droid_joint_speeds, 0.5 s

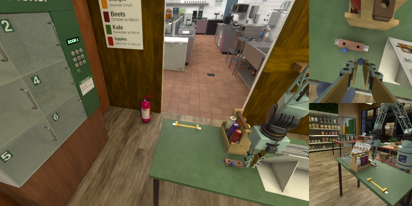R joints 17 38 126 -1 16 -21, 615 -179 105, 0 0 -100, 9 -100 0, 16. Torso joints 147. Base. Camera 65 231 814, 79 20 -57, 24 -97 0

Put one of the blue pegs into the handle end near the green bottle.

[-0.02, -0.27, -0.21, 0.01, 0.48, 0.02, 1.00, 0.000, 0.000, 0.000, 0.000]
